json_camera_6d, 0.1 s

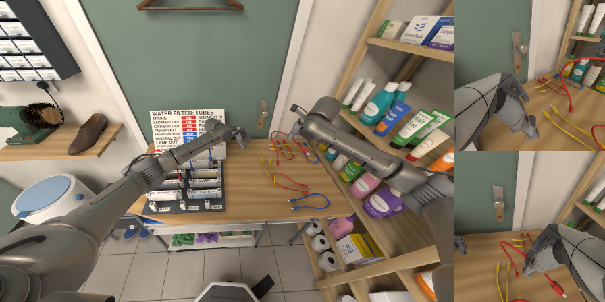R 296 -65 719, -33 63 70, 52 -50 69, 0, tips 19 45 123, 19 60 124, 7 48 68, -11 47 60. L 114 -34 829, 58 72 39, -38 66 -65, 19, tips 16 -26 122, 17 -76 124, 7 -47 80, -11 -44 71. Base. Head 3 43. Camera 1535, 0 -73 -69
{"right": {"position": [0.296, -0.065, 0.719], "rotation": [-0.786, -0.596, 0.163, 0.522, -0.499, 0.692], "gripper": 0.000, "thumb": [0.019, 0.045, 0.123], "index": [0.019, 0.060, 0.124], "middle": [0.007, 0.048, 0.068], "ring": [-0.011, 0.047, 0.060]}, "left": {"position": [0.114, -0.034, 0.829], "rotation": [0.724, -0.233, -0.650, -0.376, 0.656, -0.654], "gripper": 0.019, "thumb": [0.016, -0.026, 0.122], "index": [0.017, -0.076, 0.124], "middle": [0.007, -0.047, 0.080], "ring": [-0.011, -0.044, 0.071]}, "base": [0.000, 0.000, 0.000], "head": [0.061, 0.754]}

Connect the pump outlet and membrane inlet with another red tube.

{"right": {"position": [0.264, -0.096, 0.694], "rotation": [-0.821, -0.571, 0.005, 0.396, -0.562, 0.727], "gripper": 0.000, "thumb": [0.023, 0.074, 0.106], "index": [0.025, 0.033, 0.105], "middle": [0.007, 0.048, 0.068], "ring": [-0.011, 0.046, 0.060]}, "left": {"position": [0.114, -0.035, 0.829], "rotation": [0.724, -0.233, -0.649, -0.376, 0.656, -0.654], "gripper": 0.019, "thumb": [0.015, -0.025, 0.122], "index": [0.017, -0.076, 0.123], "middle": [0.007, -0.047, 0.080], "ring": [-0.011, -0.044, 0.071]}, "base": [0.000, 0.000, 0.000], "head": [0.060, 0.754]}
